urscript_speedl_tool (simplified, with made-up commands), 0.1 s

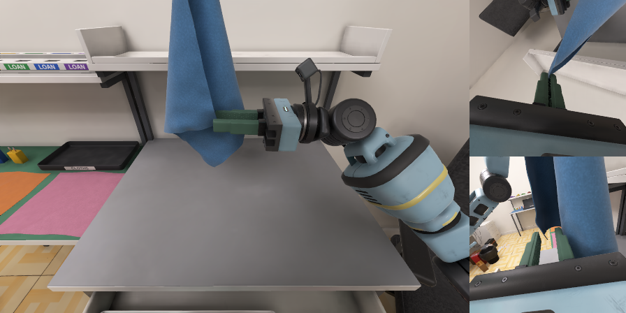R -23 146 306, -100 -1 4, 4 0 100, 26. L -57 -106 342, 68 62 39, -70 39 59, 2. Base. Head 0 36. Camera 542, 0 59 81, 100 0 0

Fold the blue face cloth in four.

right: speedl(in_tool([0.000, -0.005, 0.027, 0.00, 0.00, 0.00]), a=5)
right: rq_move(195)
left: speedl(in_tool([0.000, 0.000, 0.000, 0.00, 0.00, 0.00]), a=5)
left: rq_move(255)
set_base([0.000, 0.000, 0.00])
set_head([0.00, 0.00])
